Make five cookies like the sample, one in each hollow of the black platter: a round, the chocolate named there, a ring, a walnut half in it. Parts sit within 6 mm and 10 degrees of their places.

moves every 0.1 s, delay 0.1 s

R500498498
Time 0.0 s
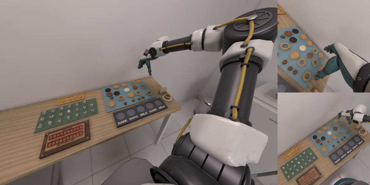C542 R516589404500600500435500576096t515488623i521606624m504606625r487607622l472604602e573516321

Rm500498500
Ri498500500m500481499r500489501l500498501
Ri496500500m500456485r500458494l502476507
Ri495500500m502444462r502436467l506446496
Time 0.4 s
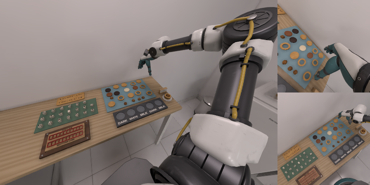C542 R516589404500600500435500576092t515488623i519606624m504585623r487591622l472598605e573516321

Rm502458456r503448447l507438468
Ri498500500m502481468r502475456l504461454
Rl502488462
Rm500499493
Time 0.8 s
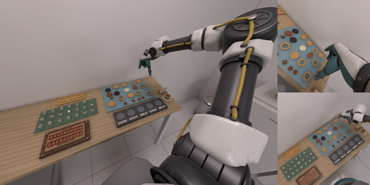C542 R516589404500600500435500576071t515488623i516604624m506544580r490539572l478538570e573516321

Rm500500495r500501495l501501494
R500495498r500500498l500500498
R500488497r500500498e501492499
R500480497501500500500r500500498e499482499
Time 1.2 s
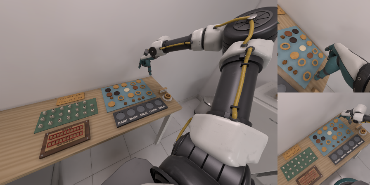C542 R516588404500600500435500576072t515488623i516605624m506544574r490539568l479539560e573515320

R500472497r500500498e497473498
R500471497r500501499e494471499
R500474498r500501499e493473499
R500477499e494475500
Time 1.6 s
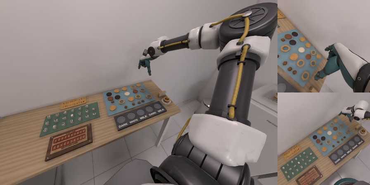C541 R513587406500600500435500576072t515488623i516605624m506544574r490540567l478539560e570515322

R500479499e495476501
R500478498e496476501
R499478498e495476501
R499481498e496478502
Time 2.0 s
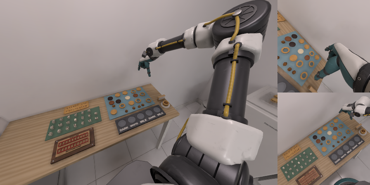C541 R512588408500600500435500576072t515488623i516605624m506544574r490540566l478539560e565514324

R500487498e497483503
hold
R500499498500500500500
hold
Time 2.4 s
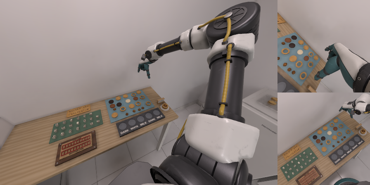C540 R511591410500600500435500576072t515488623i516605624m506544574r490540566l478539560e563513325

hold
hold
R502497494496500505500
R504498490491500510500
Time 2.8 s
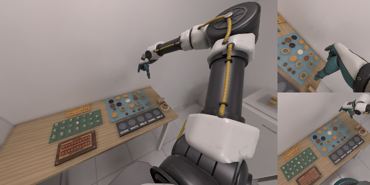C540 R511591409498600498435500576072t515488623i516605624m506544574r490540566l478539560e563513325

R505498489489500513500
R504497490490500512500
R502497493493500508500
R500497496497500504500
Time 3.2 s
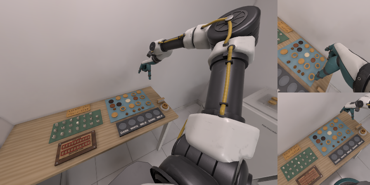C540 R512591405482597485435500576072t515488623i516605624m506544574r490540566l478539560e565515326

hold
hold
hold
hold
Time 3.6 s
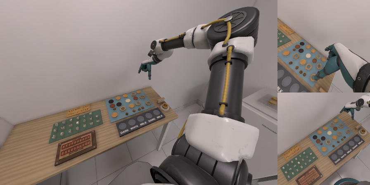C540 R512591405481597484435500576072t515488623i516605624m506544574r490540566l478539560e565515326

hold
R500497496
R500496496
hold
hold
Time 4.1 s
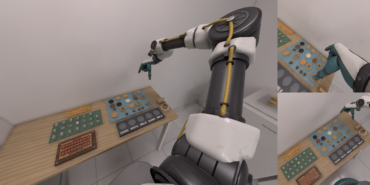C540 R512590405481597484435500576072t515488623i516605624m506544574r490540566l478539560e566515326

hold
B501500501
B508501507
B518502515
B527503523
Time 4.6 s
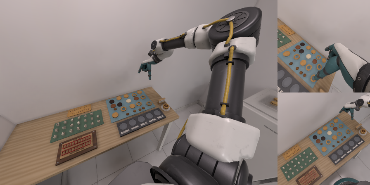C540 R511590405481597485435499576072t515488623i516605624m506544574r490540566l478539560e564515327

R494501503 B530504526
B527504523
B518502514
hold
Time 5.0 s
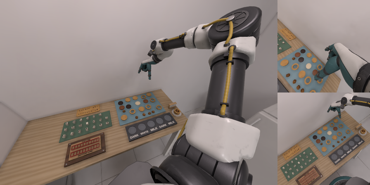C540 R513591404482597484435501576072t515488623i516605624m506544574r490540566l478539560e568515323

hold
hold
hold
hold
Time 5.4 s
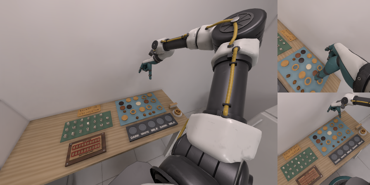C540 R512590405481597485435499576072t515488623i516605624m506544574r490540566l478539560e565516326

hold
hold
hold
hold
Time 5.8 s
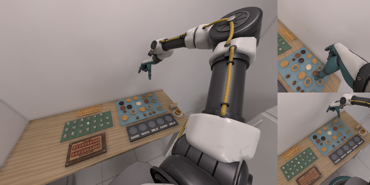C540 R512591405482597484435500576072t515488623i516605624m506544574r490540566l478539560e566515325

hold
hold
hold
R500499498
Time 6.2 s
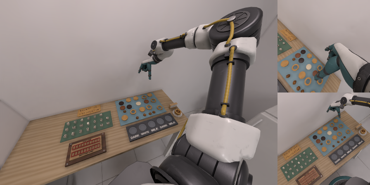C540 R512590405481597484435500576072t515488623i516605624m506544574r490540566l478539560e566515325

R503501497
R506504495499499500500
R509506494498498500500
R511508493498498500500
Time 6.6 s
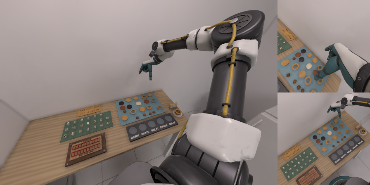C540 R514592404481597483435501576072t515488623i516605624m506544574r490540566l478539560e568517325

R512511491498498500500
R513514489497497499500
R515517487496496499500
R515519487496496500500
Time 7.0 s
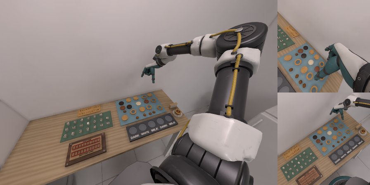C540 R520598400483596478431504573072t515488623i516605624m506544574r490540566l478539560e575524325

R514522485497495500500
R513524484497495500500
R512526482496494500500
R510528481496493500500
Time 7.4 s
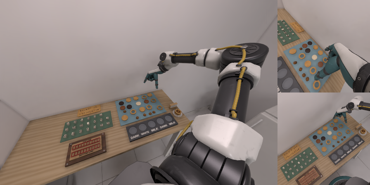C540 R525607396484595473427507568072t515488623i516605624m506544574r490540566l478539560e582534324

R506529480497493500500e516542496
R502530480497493500500e516547495
R499531480497492500500e513549494
R495532479498491500500e509551494
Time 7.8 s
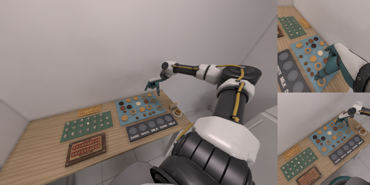C540 R527622387487593466420510558072t515488623i516605624m506544574r490540566l478539560e590554322

R490531480499491501500
R486528480499492501500
R482529480500492500500
R478526482501492500500
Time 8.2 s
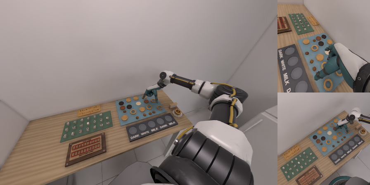C540 R522635379491593463413510548072t515488623i516605624m506544574r490540566l478539560e591575320

R474524483501492501500
R471520485502492501500
R468518485502492501500
R466514486503493501500
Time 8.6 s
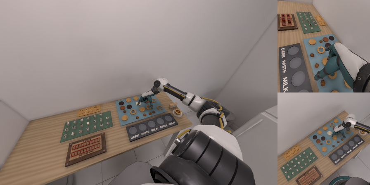C540 R513643374493593464408508539072t515488623i516605624m506544574r490540566l478539560e586591318

R465511486503494501500
R465507488504495501500
R466504488504496501500
R467502489504496501500
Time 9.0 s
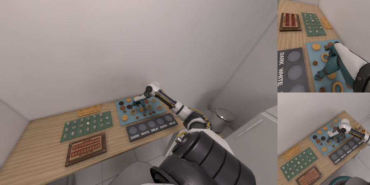C540 R497648369495595469405505531072t515488623i516605624m506544574r490540566l478539560e571611315

R468500490503496501500
R469498491503497501500
R471496491503498501500
R474494491503498501500
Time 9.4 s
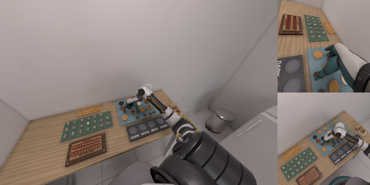C540 R485648365495596472404502527072t515488623i516605624m506544574r490540566l478539560e558621312

R477494492503498501500
R481494494
R484494494502500500500
R487494495502500500500
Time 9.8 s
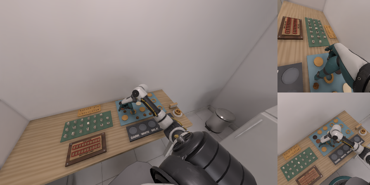C540 R477646363494597475403501526072t515488623i516605624m506544574r490540566l478539560e549625310

R490495496
R494497497
R497498498
hold
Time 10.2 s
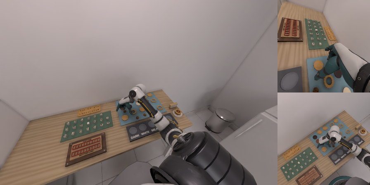C540 R474645362494597476403501526072t515488623i516605624m506544574r490540566l478539560e546626310

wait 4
R499498500
hold
hold
R499499499
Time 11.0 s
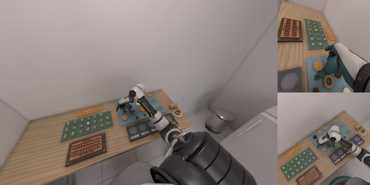C540 R474645362494597476403500526072t515488623i516605624m506544574r490540566l478539560e545626310

hold
Rt500501500i500499500
R500503499t500512501i499489501
R500510499501499500500t500511501
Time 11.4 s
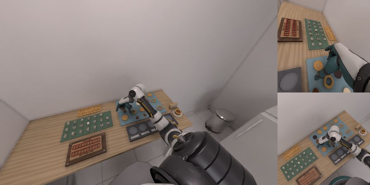C540 R474646362494597476403500526070t515489623i516604624m506544574r490540566l478539560e545627310

R500517499t500513500i500485496
R499522499t500511494i500489493
R500522500t500508495i500492493
R500518499t500505493i500497495
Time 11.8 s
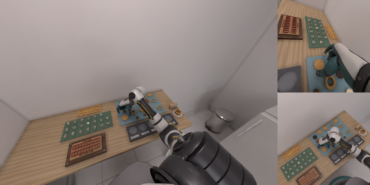C540 R474653362494597477403500525044t515506622i515586620m506544574r490540566l478539560e544629307

R500510499i500500499
Rt500504499i500497500m500500499r500500499l501500499
Rt498501499i500500499m501500500r501500500l501500500
Rt500500499i500500499r500500501
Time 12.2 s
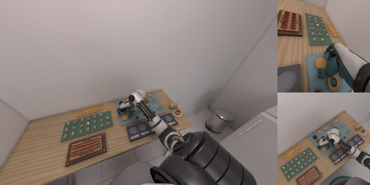C540 R474658363494597477403500525040t515509617i515584617m506544574r490540566l479539560e544629306

Rm500500501r500500501
R499499499
R499501500
R500503500500500501500
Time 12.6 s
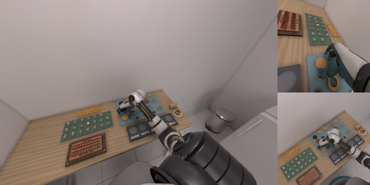C540 R474658363494597477403500525039t515509616i515584616m506544575r490540566l479539560e544629306

R500504499
R500505499
R499505499
R500505499
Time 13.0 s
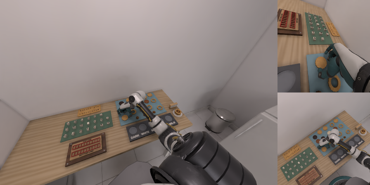C540 R474661363493597477403499525039t515509616i515584616m506544575r490540566l479539560e543630305

R500504499
R500504499
R499504498
R500503498
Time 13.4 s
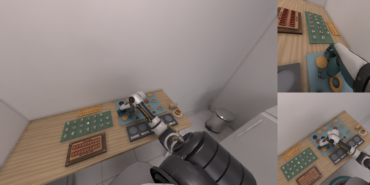C540 R474663363493597477403499525039t515509616i515584616m506544575r490540566l479539560e543630304

R500501499
R500500499
R499500499
R499501499
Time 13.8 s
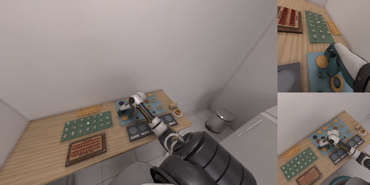C540 R474664363493597477403499525039t515509616i515584616m506544575r490540566l479539560e543630304

R500501499
R500501499
R500501499
hold
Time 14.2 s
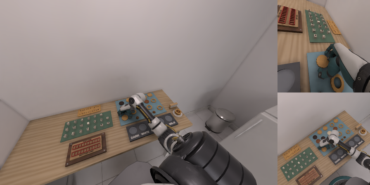C540 R474665363493597477403499525039t515509616i515584616m506544575r490540566l479539560e543631304

R499500499
R499501499
R500501499
R500498499
